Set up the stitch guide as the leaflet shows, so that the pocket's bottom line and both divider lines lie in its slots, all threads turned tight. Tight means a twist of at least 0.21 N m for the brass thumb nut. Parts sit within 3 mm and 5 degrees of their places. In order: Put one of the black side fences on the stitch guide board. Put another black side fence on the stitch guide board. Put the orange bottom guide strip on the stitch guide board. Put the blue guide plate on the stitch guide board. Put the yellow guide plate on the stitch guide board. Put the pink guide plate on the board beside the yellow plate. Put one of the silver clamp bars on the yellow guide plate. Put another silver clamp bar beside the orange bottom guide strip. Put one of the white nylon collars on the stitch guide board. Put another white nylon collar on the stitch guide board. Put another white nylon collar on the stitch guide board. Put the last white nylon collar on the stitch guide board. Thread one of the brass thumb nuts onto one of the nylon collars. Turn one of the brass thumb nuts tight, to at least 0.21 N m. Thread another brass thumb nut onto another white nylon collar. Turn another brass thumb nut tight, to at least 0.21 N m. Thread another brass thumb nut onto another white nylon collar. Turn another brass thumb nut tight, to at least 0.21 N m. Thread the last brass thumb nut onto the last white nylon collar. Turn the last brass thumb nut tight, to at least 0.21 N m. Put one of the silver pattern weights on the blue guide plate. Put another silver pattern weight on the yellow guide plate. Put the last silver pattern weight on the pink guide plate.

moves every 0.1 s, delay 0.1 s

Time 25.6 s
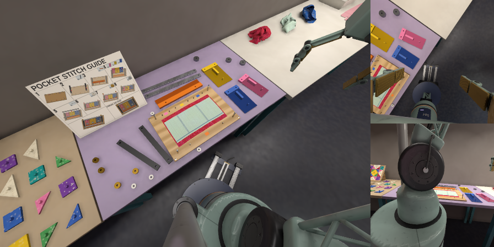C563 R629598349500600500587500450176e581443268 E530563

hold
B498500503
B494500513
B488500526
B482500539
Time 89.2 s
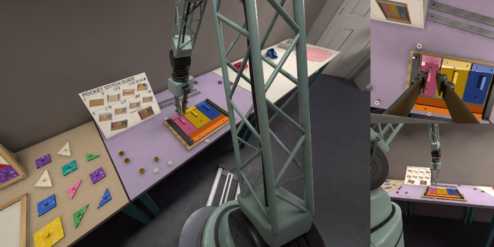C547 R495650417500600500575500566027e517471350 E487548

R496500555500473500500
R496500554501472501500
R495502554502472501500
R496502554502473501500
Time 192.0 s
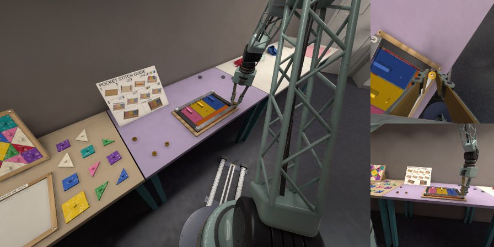C548 R594658449500600500584500446025e575488370 E487548

R499500500500541500500
R499500500500540500500
R499500500500541500500
R499500500500541500500
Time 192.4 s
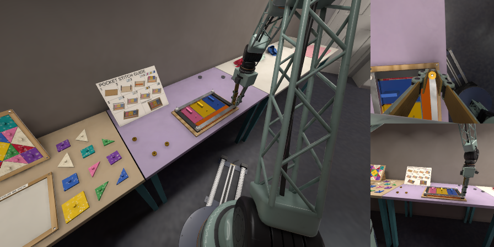C548 R594658449500600500538500408025e576488370 E487548

R499500500500541500500
R499500500500541500500
R499500500500541500500
R499500501500541500500
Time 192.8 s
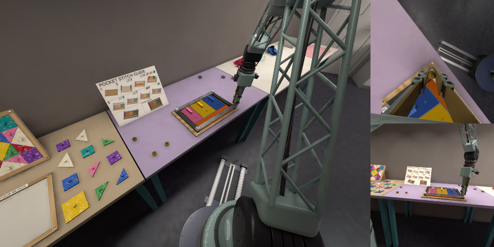C548 R594658449500600500479500402025e576487370 E487548

R499499501500541500500
R499499501500542500500
R499499501500543500500
R499499501500535500500
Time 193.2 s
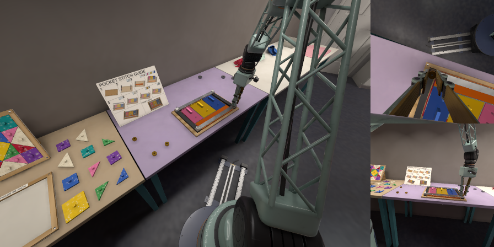C548 R594658449500600500428500430026e575488370 E487548

R500500500501519500490
R500500499501506500490
R500500499500501500490
hold
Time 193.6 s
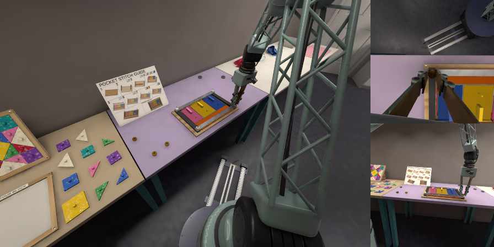C548 R594658449500600500414500449027e575487370 E487548

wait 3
R500500499500500500510
R500500499500500500509
hold
hold
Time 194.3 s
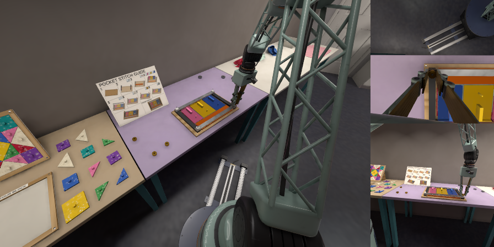C548 R594658449500600500414500449028e575487370 E487548

hold
hold
R500495500
R500485500
R493477496500498500500
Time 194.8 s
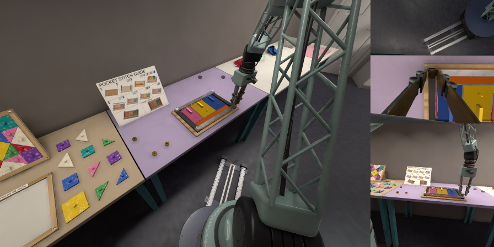C548 R594657449500600500414500450036e575487369 E487548

R481475487500494500500
R469481477500485500507
R460489471499474500500
R455497468499467500500
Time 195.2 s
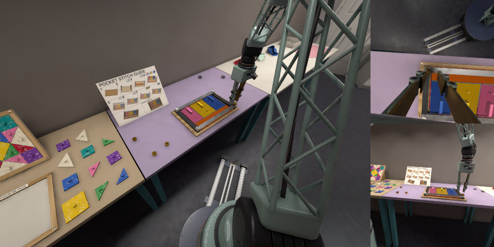C548 R587648444500600501419501441036e570479362 E487548

R454500467499464500500
R455500467499464501500
R454500468498463501500
R454500468498463501500
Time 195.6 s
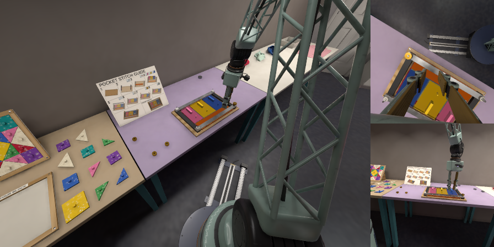C548 R568647431501600501457502410043e559471355 E487548

R454500467498463501500
R455500467498464501500
R454500467498464501500
R454500467498464502500
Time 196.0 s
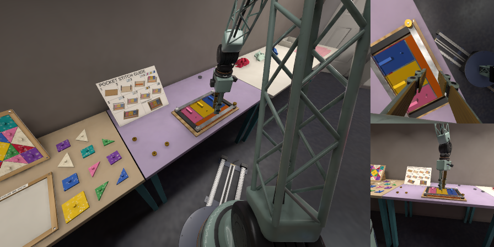C548 R549647417502600501510501400043e548466348 E487548

R454500466498463502500
R454501467499463502500
R454500468499464502500
R454500468498464501500
